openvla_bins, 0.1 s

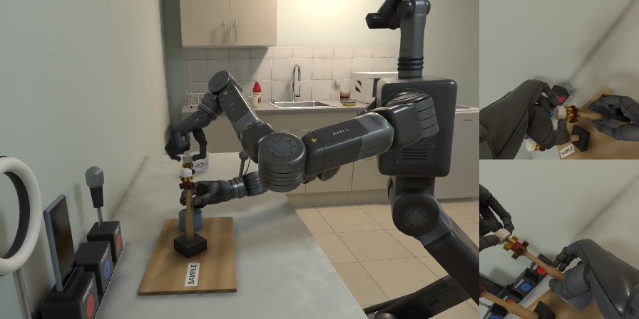R -137 114 943, -47 33 -82, -88 -12 45, 22, tips 15 27 124, 24 64 126, 6 64 125, -10 40 67, -22 39 60. L -142 8 901, 1 100 -3, 100 0 4, 17, tips 18 -24 107, 18 -68 108, 6 -45 64, -10 -42 57, -22 -41 51. Base. Camera 453, -1 -96 -27

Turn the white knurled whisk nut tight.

128 128 128 128 128 128 37 128 129 128 128 127 128 128 127 128 128 128 128 128 128 128 128 128 129 145 128 128 54 128 128 128 128 128 128 128 128 128 128 129 132 129 129 131 128 128 128
